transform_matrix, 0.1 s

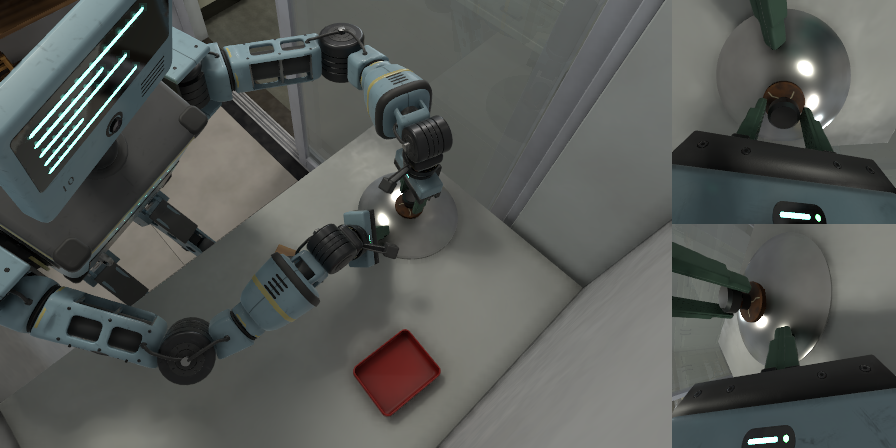R 549 254 37, 19 71 -67, 50 -66 -56, 0. L 572 339 72, -1 0 -100, -81 58 0, 48. Base. Camera 706 -201 976, -24 40 -89, 87 50 -1
right matrix: 0.843 0.502 0.195 0.549 0.230 -0.663 0.712 0.254 0.487 -0.555 -0.674 0.037; gripper: 0.000
left matrix: -0.583 -0.812 -0.006 0.572 -0.812 0.584 -0.001 0.339 0.004 0.004 -1.000 0.072; gripper: 0.048
base: 0.000 0.000 0.000

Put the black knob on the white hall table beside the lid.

right matrix: 0.846 0.497 0.190 0.549 0.236 -0.671 0.703 0.254 0.477 -0.550 -0.685 0.029
left matrix: -0.334 -0.942 -0.009 0.573 -0.943 0.334 -0.004 0.339 0.007 0.007 -1.000 0.071; gripper: 0.030
